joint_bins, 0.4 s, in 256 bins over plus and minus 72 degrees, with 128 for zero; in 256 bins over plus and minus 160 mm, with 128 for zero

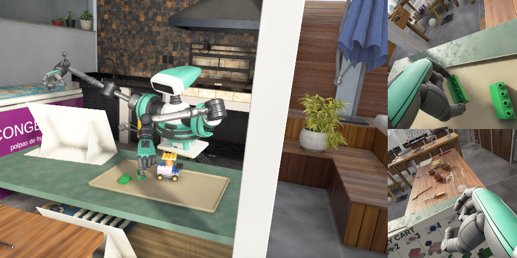R joints -15 108 54 68 136 -67 29, 580 -421 339, 20 80 -57, 97 -25 -1, 22, tips 16 21 106, 17 73 107, 6 44 74, -10 40 66, -22 39 59. L joints -44 143 58 90 77 -78 94, 644 227 64, 1 -1 -100, -74 -68 0, 35, tips 17 -15 124, 13 -87 125, 6 -44 63, -10 -41 57, -22 -41 52. Torso joints 149. Base. Camera 1533 996 568, -83 -49 -25, -53 85 7

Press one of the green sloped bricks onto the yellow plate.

128 128 128 128 128 128 128 61 128 128 128 128 128 128 128 128 128 128 128 128 128 128 128 142 118 134 136 134 117 117 53 127 128 128 128 128 128 128 128 128 128 127 127 128 127 127 128 128 128 128
